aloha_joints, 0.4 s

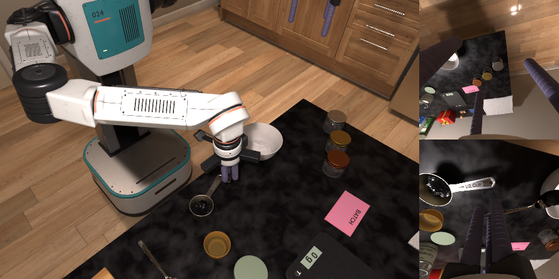R joints 96 20 82 66 -49 -98 17, 735 -61 91, 1 11 -99, -85 53 4, 15. L joints 157 14 -4 78 16 -93 21, 632 385 341, 0 0 -100, 0 100 0, 116. Torso joints 613. Camera 1046 -423 759, -49 46 -74, 68 73 0
[2.737, 0.242, -0.067, 1.357, 0.284, -1.621, 0.366, 1.00, 1.672, 0.353, 1.434, 1.144, -0.854, -1.718, 0.293, 0.13, 0.613]

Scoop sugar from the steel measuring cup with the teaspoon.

[2.735, 0.244, -0.068, 1.367, 0.277, -1.606, 0.361, 1.00, 1.672, 0.244, 1.406, 1.140, -0.899, -1.675, 0.377, 0.08, 0.617]
